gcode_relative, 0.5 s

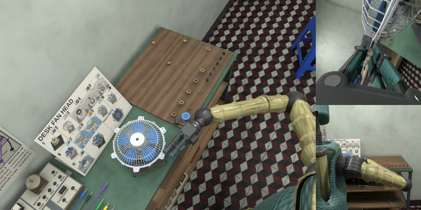R 574 28 142, -4 100 7, 1 7 -100, 12. Base. Camera 247 274 1201, 43 -30 -85, -71 -70 -11

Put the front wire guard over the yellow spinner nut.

G91 G1 X-2.1 Y0.9 Z10.6 A-4.5 B-0.1 C-2.3 S12.0
